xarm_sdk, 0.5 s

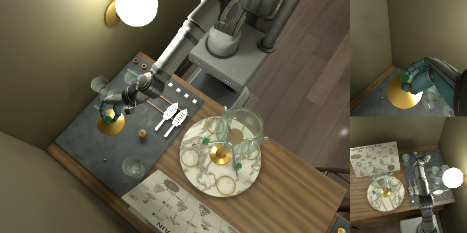R 639 -104 236, 62 7 -78, 11 -99 -1, 16, tips 13 24 104, 20 53 105, 6 52 105. Base. Camera 729 252 1044, -27 -21 -94, -61 79 0
arm.set_servo_cartesian([638.8, -104.0, 235.6, -179.6, -38.6, 5.8])
arm.set_gripper_position(164)
arm.move_thumb(12.7, 24.4, 103.8)
arm.move_index(20.0, 52.9, 105.0)
arm.move_middle(5.6, 52.1, 104.7)
base.move(0.0, 0.0, 0.0)

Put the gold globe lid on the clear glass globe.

arm.set_servo_cartesian([580.2, -12.6, 331.7, -178.9, -38.8, 11.2])
arm.set_gripper_position(10)
arm.move_thumb(15.7, 39.3, 99.8)
arm.move_index(19.2, 44.2, 102.1)
arm.move_middle(5.3, 44.8, 101.8)
base.move(0.0, -0.1, 0.0)
